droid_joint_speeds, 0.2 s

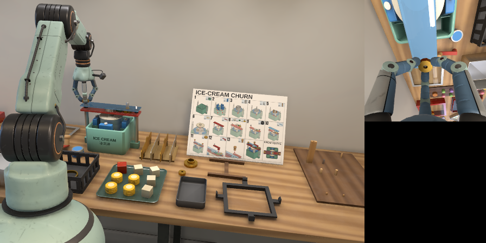R joints -3 35 70 0 66 -130, 588 28 211, 0 0 -100, -67 74 0, 23, tips 0 -20 146, 17 10 146, -17 10 146. Torso joints 261. Base. Camera -735 -312 679, 92 -6 -39, -5 -100 5

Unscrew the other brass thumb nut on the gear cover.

[0.00, 0.00, 0.00, 0.00, 0.00, -2.17, 0.93, 0.000, -0.041, 0.019, 0.046, 0.036, 0.025, -0.047, 0.024, 0.021, 0.000, 0.000, 0.000, 0.00]
